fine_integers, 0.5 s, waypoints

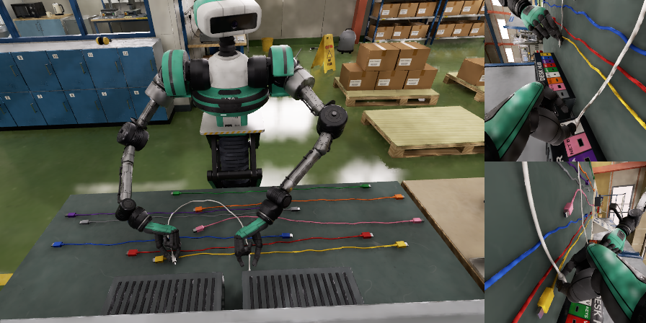R 539 -210 18, 66 25 -71, -35 94 1, 0, tips 16 37 124, 16 59 125, 6 45 63, -10 43 56, -22 42 51. L 603 43 64, 71 0 -70, 1 100 1, 11, tips 16 -28 124, 15 -65 125, 7 -43 74, -10 -40 66, -21 -39 60. Base. Camera 1079 38 795, -81 0 -59, 2 100 -3
53914,-21034,1767,-4209,23251,1838,2,1560,3699,12351,1571,5918,12485,645,4483,6277,-1019,4281,5578,-2183,4164,5071,60253,4343,6448,189,23482,14,1128,1564,-2807,12429,1491,-6534,12525,656,-4335,7408,-964,-3996,6601,-2103,-3872,5983,0,0,0

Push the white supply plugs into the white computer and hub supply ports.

53929,-21034,1630,-4209,23251,1837,149,1560,3599,12351,1672,6018,12485,641,4488,6274,-1019,4181,5578,-2141,4162,5064,60254,4344,6446,189,23480,14,1148,1550,-2820,12428,1461,-6498,12518,649,-4347,7430,-969,-4001,6600,-2079,-3865,5988,3,-3,-1
